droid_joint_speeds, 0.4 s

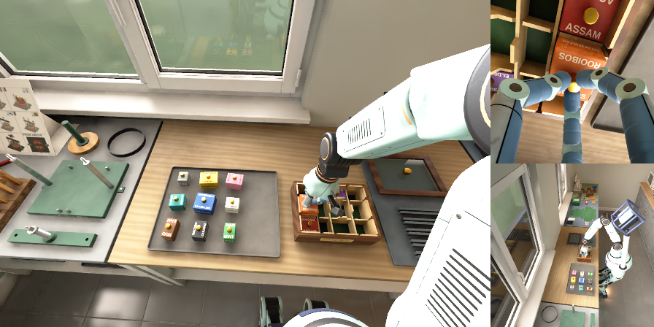R joints -3 15 129 0 28 -73, 349 22 102, -1 1 -100, 25 97 1, 8, tips 0 -10 145, 11 6 145, -11 6 146. Torso joints 270. Base. Head 3 54. Camera 46 214 709, 58 3 -81, 5 -100 0

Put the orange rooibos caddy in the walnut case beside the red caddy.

[0.00, 0.19, 0.03, 0.00, -0.23, -0.01, 0.90, 0.000, -0.016, 0.014, 0.017, 0.009, 0.020, -0.016, 0.009, 0.018, 0.000, 0.000, 0.000, 0.000, 0.00, 0.00]
